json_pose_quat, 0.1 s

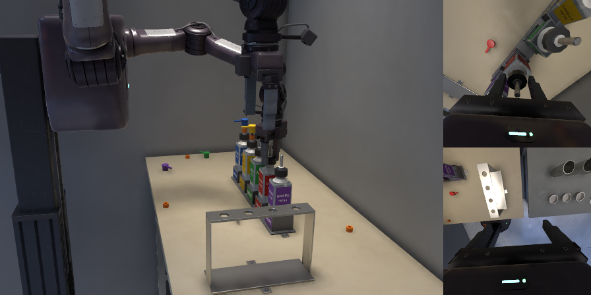R 376 -401 449, 0 0 -100, 0 -100 0, 110. L 570 78 191, 0 0 -100, 81 59 0, 48. Base. Camera 131 -1174 634, 21 93 -29, 98 -22 1
{"right": {"position": [0.376, -0.401, 0.449], "rotation": [0.002, -1.000, 0.000, 0.001], "gripper": 0.110}, "left": {"position": [0.570, 0.078, 0.191], "rotation": [0.001, 0.453, 0.892, -0.002], "gripper": 0.048}, "base": [0.000, 0.000, 0.000]}

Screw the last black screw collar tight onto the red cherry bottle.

{"right": {"position": [0.376, -0.401, 0.450], "rotation": [0.001, -1.000, 0.000, 0.001]}, "left": {"position": [0.570, 0.079, 0.191], "rotation": [0.001, 0.232, 0.973, -0.001]}}
